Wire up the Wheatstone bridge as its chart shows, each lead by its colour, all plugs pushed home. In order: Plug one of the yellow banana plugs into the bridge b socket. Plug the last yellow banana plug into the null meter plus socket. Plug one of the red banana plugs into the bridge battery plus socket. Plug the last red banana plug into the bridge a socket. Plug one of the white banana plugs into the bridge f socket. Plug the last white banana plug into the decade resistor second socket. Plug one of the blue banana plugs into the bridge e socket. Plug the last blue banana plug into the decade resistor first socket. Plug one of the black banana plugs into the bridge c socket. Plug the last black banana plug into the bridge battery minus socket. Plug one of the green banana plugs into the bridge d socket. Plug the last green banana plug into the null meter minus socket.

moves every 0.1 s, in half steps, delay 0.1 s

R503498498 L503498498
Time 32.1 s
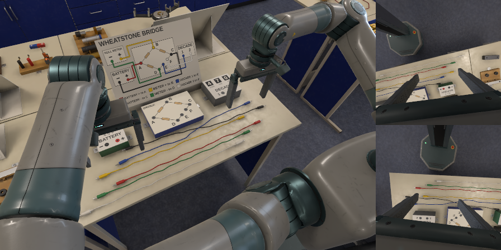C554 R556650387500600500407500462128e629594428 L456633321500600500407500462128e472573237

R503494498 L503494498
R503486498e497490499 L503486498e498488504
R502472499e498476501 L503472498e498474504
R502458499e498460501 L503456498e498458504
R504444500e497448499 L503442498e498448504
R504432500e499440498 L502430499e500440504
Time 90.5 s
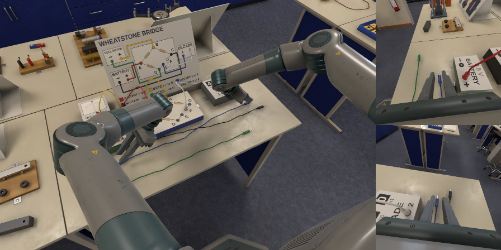C554 R577696434562571534548500412024e602599390 L440696351441571463447500585024e446607309

L502500499500500500500
hold
hold
L501498497
hold
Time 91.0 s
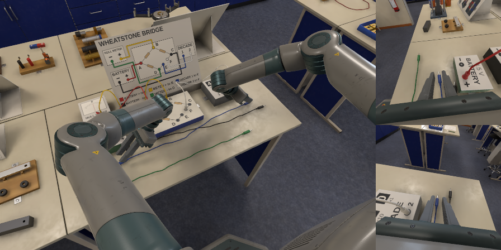C554 R577696434562571534548500412024e602600390 L440697351441571463447500585024e447607309

hold
hold
hold
R502498499 L502498499
R503498501
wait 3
R504510500500498500500 L502510496498496501500
R507520500500496500500 L502522496499492503500
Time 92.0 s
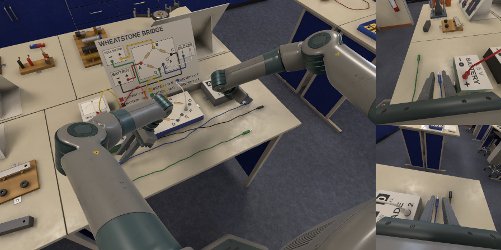C554 R577697434562571534548500412024e602600390 L440697352441571463447500585024e447607309

R507532500 L503532498499492503500
R505534501 L503534498501494502500
R503534501e486526492 L502534499500496500500
R502530499e486522492 L501532497
R501520497e487516494 L501522497
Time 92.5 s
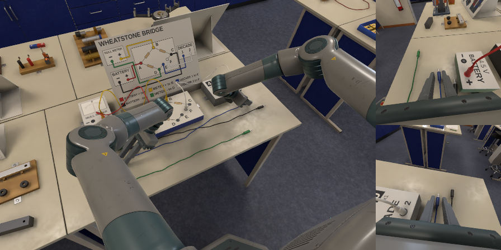C554 R578703435562571535549500413024e602604390 L440703352442570459443500582024e450612310

hold
hold
R501500497
R501498497500500500476 L501500497500500500476
hold
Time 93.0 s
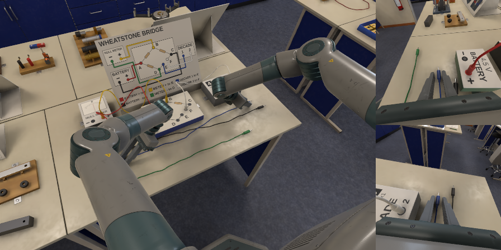C554 R578705435561571535550500413023e601605389 L440705352442570459443500582024e451614311

R501498497
hold
hold
hold
R498480497 L503480498
R494458494 L507460500
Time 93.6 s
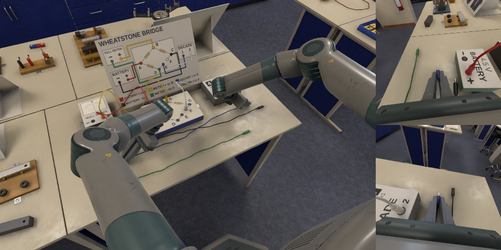C554 R578705435561571535549500413011e601605389 L440705352442570459443500582011e452614311

R488426491 L515428505e494456510
R485404486499500503500 L522408510e497442515
R483402482501504509500 L533406518507496496500e498428517
R483412482501510518500 L544416521514492492500e496428514
R482432485502516527500 L551432524523486487500e490438503
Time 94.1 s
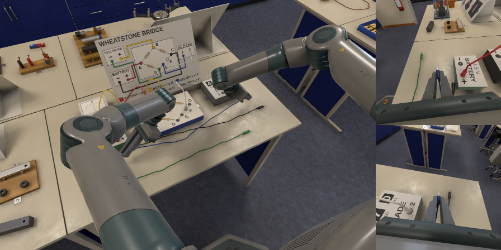C554 R575691433559572535549502413011e604596391 L444691354443572460442499582011e449605312

R485448486501520534500 L553446525530484483500
R483456487501522538500 L557454527533482481500
R482460485502524543500 L561458530536482479500
R482462485502524543500 L562458531536480479500
R482460485503524542500 L564458535536480479500
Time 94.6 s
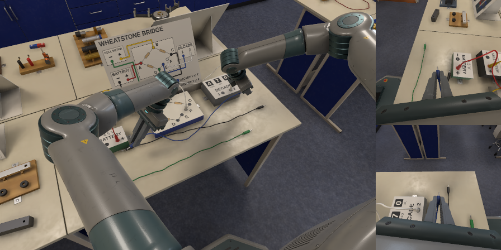C554 R572681430545585528535513407011e615587393 L455681360455585471433490574011e445595310

R482460485503524542500e566478499 L563460533536480479500e486492492
R480458486502524543500 L566460534536482479500e482484485
R480458486502524543500 L565458532536482479500e481486483
R479456487502524543500 L566456534538482478500e481486483
R480456486502522543500 L566456534538482478500
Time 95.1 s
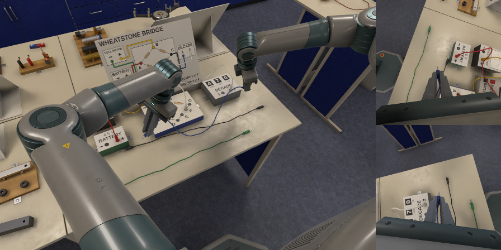C554 R568673428523594524514522403011e630582392 L468673367470595489422483561011e441591306

R480456486503522542500 L564456535538482478500e483508482
R480456489503522542500 L562456536538482478500
R480456489503524542500 L562456536535482477500
R480458489502524543500 L562456536536482479500
R480458489503524545500 L564454535536482479500
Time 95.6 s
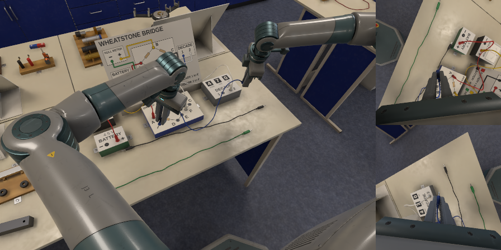C554 R564665426499597525491525403011e644581390 L480665375484598511413481545011e437591302

R481462490503522545500 L564454535538482478500
R480464493502522543500 L562454536538482478500
R479466496503522542500 L558456536538480478500
R479468496503522542500 L555460535536482479500e498518497
R480472498503522542500 L549468537536482479500e497522495
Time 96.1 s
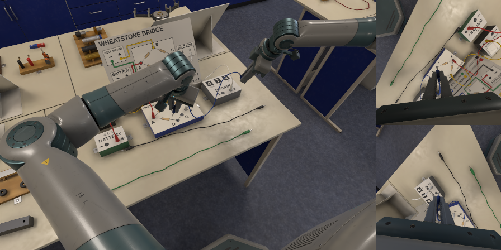C554 R560658425475592528469520407011e658583386 L493656383494594535406484529011e435593300

R481474499503524545500 L544474537538482478500
R480474502503524545500 L541482539538482478500
R475482505503522542500 L536494542536482479500
R467506519503520537500e514530492 L525528555533484481500
R459534537503516533500 L512562569530486483500
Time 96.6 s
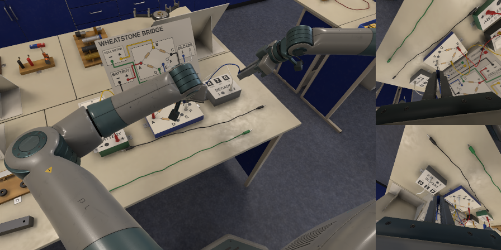C554 R556654426456583535452511413011e668588382 L501653390500584555401491515011e435599299

R458562552502514527500 L494594575524488486500
R460582555502512524500 L481610568522490490500e522594490
R470588547503510517500 L476610555517492493500
R477588536503508514500 L479604540513494495500
R485584522 L485596522
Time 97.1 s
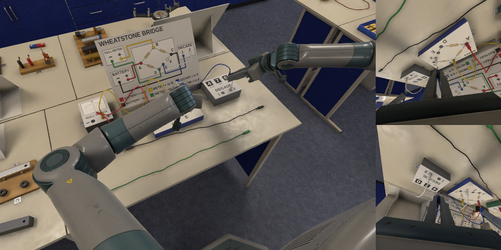C554 R548667436445573541442501419011e665598382 L500671405503573568400499505011e438616298

R491582512 L491588512
R496572505 L495574503
R498556501 L496556500503500501500
R499532498 L496534498
R498514497500500500500 L498516497
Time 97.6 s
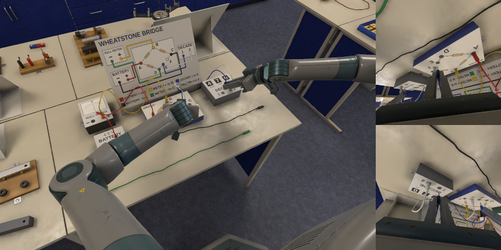C554 R547682439443571542441500420011e662608382 L498687408503571570400500504011e442628296

hold
hold
hold
hold
R501498497
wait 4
R498498497
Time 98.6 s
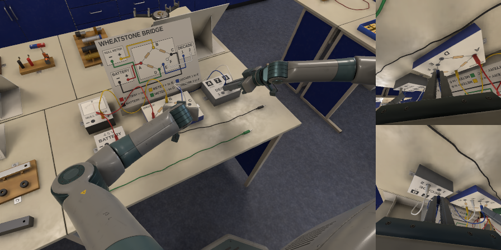C554 R547683439443571542441500420011e662609382 L498689407503571570400500504011e442629295

L498496497
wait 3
R496500498 L497500499
R497502499 L496504500
R497506499 L496506500
R500510500 L497510499
R499514498 L499512498
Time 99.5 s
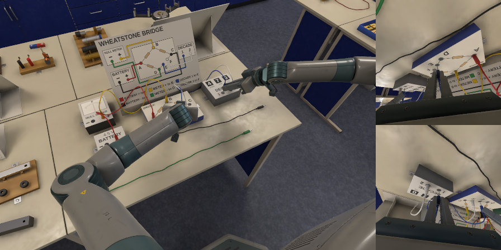C554 R547684439443571542441500420011e661610382 L498689408503571570400500504011e442629295

R499516498 L501514497e504502502
R499516498 L500514496
R498516497 L500512496
R500512496 L498510497
hold
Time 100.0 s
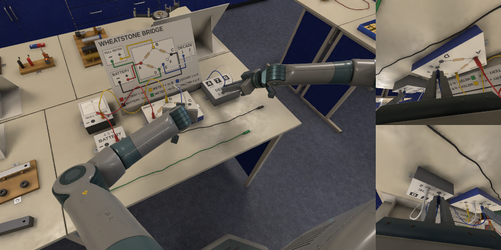C554 R547687439443570543440500420011e660612382 L498691408503571571400500504011e443630295

hold
hold
R500514496e489502504 L499514498
R499524494e490502503 L499524498
R499532494 L499532498
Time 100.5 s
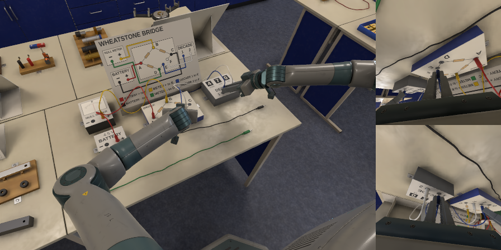C554 R547688439443570543440500420011e660612382 L498692408503570571400500504011e443631295

R499532494 L498532497
R500532496 L498532497
hold
hold
R500520496 L498520497
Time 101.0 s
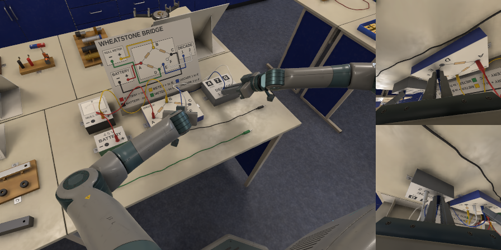C554 R547690439442569544440501420011e659614382 L498695408503569572400500504011e444633294

R500510496 L498510497
R500498496 L498498497
R500496496 L498496497
hold
hold
hold
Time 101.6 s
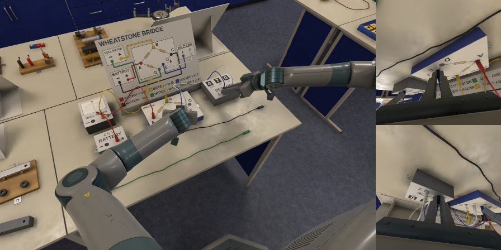C554 R546690439443570542441500420011e660613382 L498695408503571571400500504011e443632294

R499496494500500500513 L498496497500500500513
hold
hold
hold
R501498497
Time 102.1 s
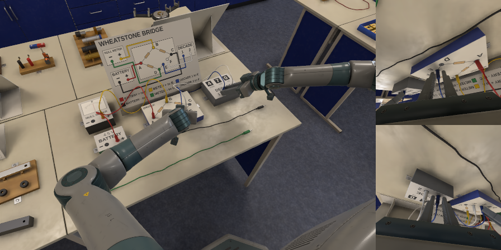C554 R546690439443570542441500420024e660613382 L497694408503571571400500504024e443632294

hold
hold
R510484490 L500484484
R523470480 L500470468
R538450469501500497500 L498450448498502501500
R550436458499496494500 L496436433495504503500e458458478
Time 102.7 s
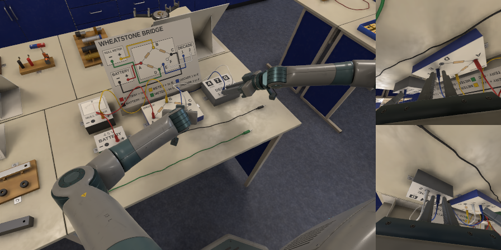C554 R548688438443570542441500420024e662612381 L498693406503571570400500504024e442631293

R562422448498492485500 L494422418487510510500e454432487
R574418444498486473500 L491418408478514517500e453412495
R577434449495482464500 L481430410471520521500e460400502
R574452460495478459500 L471446422466522524500
R560476472494478457500 L463466440464524525500
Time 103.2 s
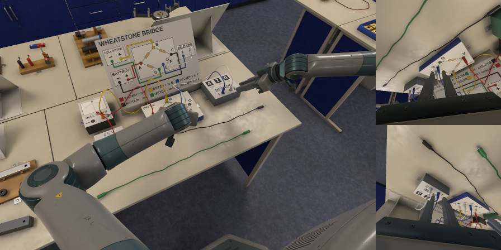C554 R562674429451578538447508416024e673600378 L496678390502578562401492513024e433619290

R545490481494476457500 L461482456464524525500
R534498487494478457500 L460492466464526525500
R530502492496478456500 L456498472464526525500
R528502493496478456500 L454500476466524524500
R531502494496478456500 L450502478467524526500
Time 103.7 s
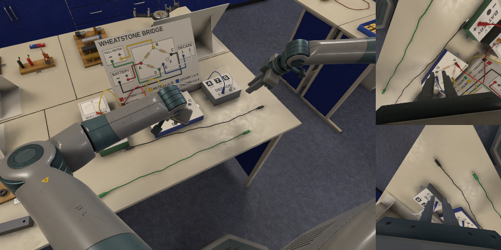C554 R571672426470591529464518408024e670591381 L488675382496591542408481533024e431604294

R532504496496478456500 L449504479467524526500
R531504498496478456500e440474528 L447506480465524527500
R531506498496478456500 L447504480467524526500
R531506498496478456500 L445504481467524526500
R532506500496480456500 L445502481467524526500e530470536
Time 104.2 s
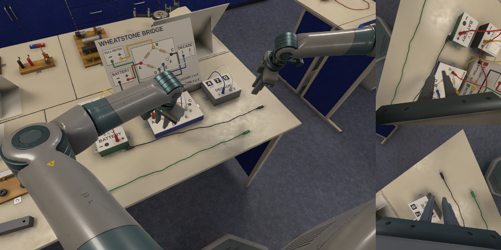C554 R577674426494597524485522404024e661586385 L478676378484596521419475553024e434596299

R532506500497480458500 L447502480467524526500
R531506501497480458500 L445502481467524526500
R531508501497478458500 L447502480467524526500
R528508500496478456500 L448502481467522526500
R528508500496478456500 L452502484467522526500
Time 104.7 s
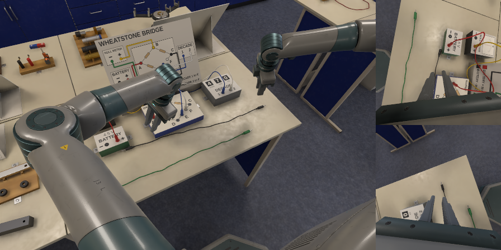C554 R583676426518596522506521402024e649584389 L467677375469595503434476571024e439591305

R525508499497478458500 L454506485467524526500
R524508502497480458500 L457506485467524526500
R523508500497480458500 L462508485467524526500
R523512500497480458500 L462512485468524528500
R524530502496480461500e426520508 L460530486468522525500
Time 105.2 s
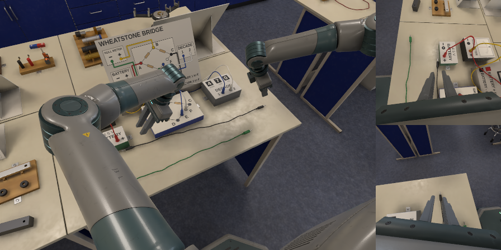C554 R588678427540589523523515404024e637584392 L459679373454588489448484584024e447590312

R527552503497480463500 L458550487470522524500
R523570503498482464500 L466568489473520522500e557550534
R516580500497482467500 L477576492475520521500
R509572499498486473500 L489570493479516516500
R506558499500488479500 L494556494485512513500
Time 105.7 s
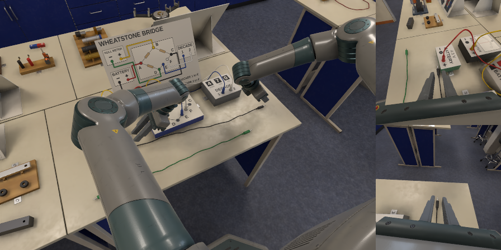C554 R593690428559575528540503408024e623591393 L452690371437575479464496593024e457597318

R503534498499492487500 L497534495492508509500
L498516497496504505500
hold
L499500498
hold
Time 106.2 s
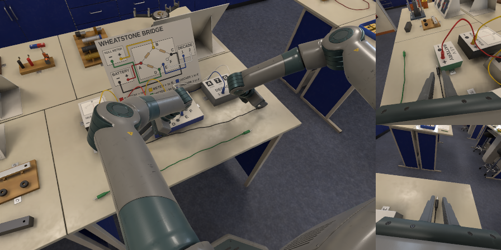C554 R593696428564571530544500410024e617597392 L451696370433571477468500595024e462604321

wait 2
R499510498
R499522498503500501500
R498532497
R499534498
R498534497
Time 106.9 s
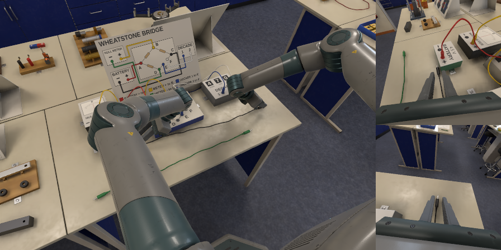C554 R593699428563571531544500410024e616599392 L451696371433571478468500595024e463604321

R498530497
R500520496
R501510497
hold
hold
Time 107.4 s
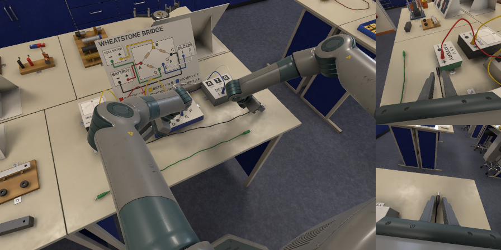C554 R593705428563571531543500410024e615603391 L451696371433571478468500595024e463604321

hold
R501498497500500500476
hold
hold
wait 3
R499478498e492486502
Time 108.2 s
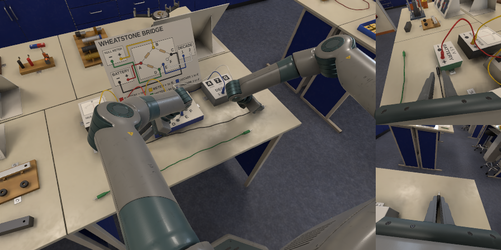C554 R593705428563571531544500410010e615603391 L451696371433571478468500595024e463604321

R500456496
R505426488
R514408471500504500500
R528408447500514500500
R541422423499524498500
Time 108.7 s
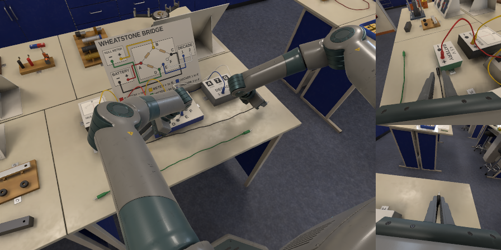C554 R594694426563571531543501410010e618597392 L451697371433571478468500595024e463604321

R550440407499530498500e542468501
R554452400499532498500
R546464411499528498500
R537474428499522498500
R523484452
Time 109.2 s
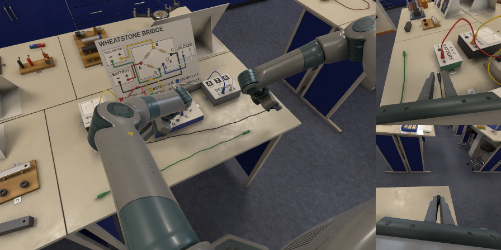C554 R603684409567571519526501404010e628589392 L451696371433571478468500595024e463604321

R513490474499508498500
hold
hold
hold
hold
hold
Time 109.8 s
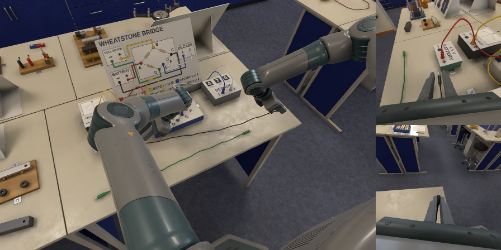C554 R606683405569571515522500402010e631589392 L451696371433571478468500595024e463604321

L502510496
R498498497 L505522497
L507534496
L505536497500498500500
L502536496
L501530497
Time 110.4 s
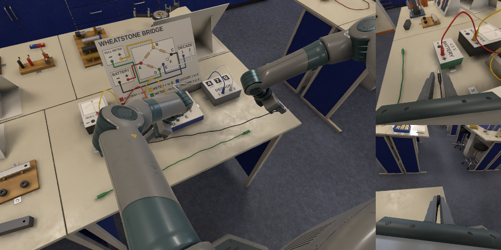C554 R606683405569571516522500402010e631589392 L452700371433571477468500595024e464607321

L501522497
hold
hold
hold
L501498497500500500476
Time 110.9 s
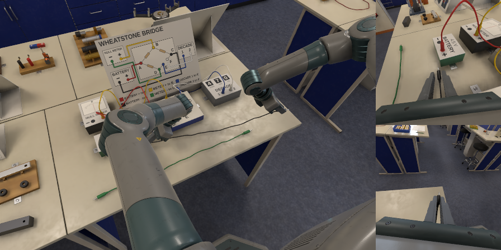C554 R606683405569571516522500402010e631589392 L452705371433571477467500595024e466611321

hold
hold
hold
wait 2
L502480496
L506458499
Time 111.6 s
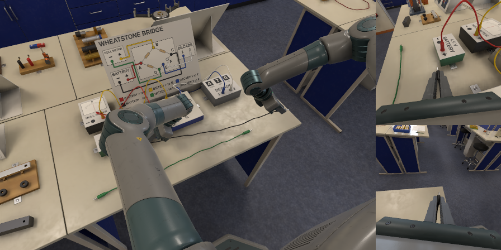C554 R606683405569571516522500402010e631589392 L453705371433570477467500595011e467611322

R495494499 L509426499e490450506
R487492498501502502500 L510404497
R471486498503504510500 L504402491506494494500
R454482496505508518500 L497416483514488488500
R438476496507510528500 L490436478524482482500
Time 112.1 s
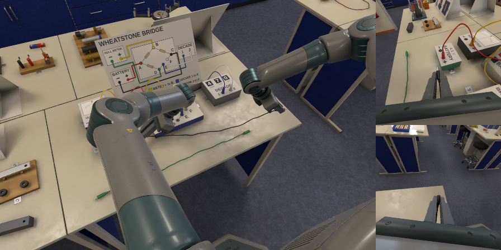C554 R603682406567572515520502402010e630589392 L454690371434572477466499594011e462601321

R429474497506514535500 L485448478529478479500
R423470498507516540500 L484456477532476475500
R418468498507516540500 L483458475533476474500
R414466499507516540500 L481460474533476474500e415468429
R411464498508516542500 L478460473533476474500e415470420
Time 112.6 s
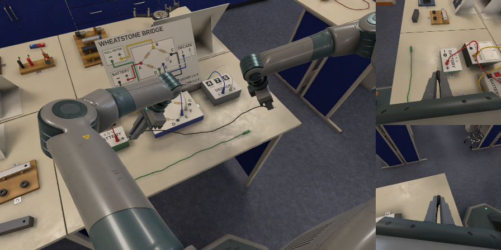C554 R589677405549586513509510401010e633585392 L451681367449585485452486587011e446592311

R409464499508516542500e508482498 L478460473533476474500e422474416
R409464499508514542500 L478456473535476473500
R409462499508514542500 L478456473533476474500
R409464499508516542500 L478458473533476474500
R409462499508516542500 L477458476533476474500
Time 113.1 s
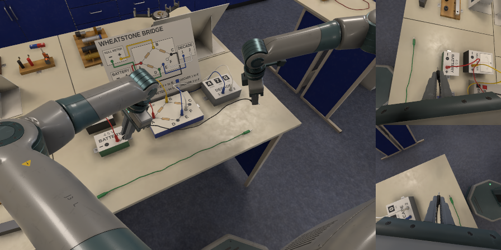C554 R571670406525596514495515401011e635582392 L447673362466594500436477573011e429586294

R410460501508516542500 L477456476535476473500
R410460501508514542500 L476456474533476474500
R410460501508514542500e502496499 L476454474533476474500
R410460501506516543500e502500499 L477454476533476474500e454500395
R411458502506516543500 L475454477533476474500
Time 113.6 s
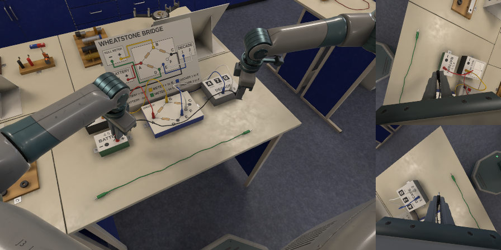C554 R553663406499598518480517404011e637581392 L442665357482597518420475555011e417585273

R411456502506516543500 L476454479533476474500
R413458501508516542500 L477458481535476473500
R414460503508516542500 L479462484536476475500
R415464505508514542500 L479466487536476475500
R421470506508514542500 L480472489534476476500
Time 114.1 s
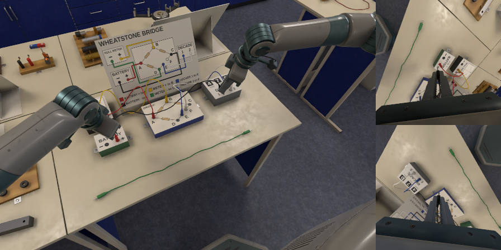C554 R535655407474594523465514407011e637583392 L437656354494592539409479535011e410586251

R424478509508514542500 L480476493533476474500
R427488514508514542500 L478482494533476474500
R430502522507514540500e488546500 L473490502534478476500
R429532536506514535500e481562499 L466518513529480479500
R428564548506512531500e471576498 L459546528524484482500
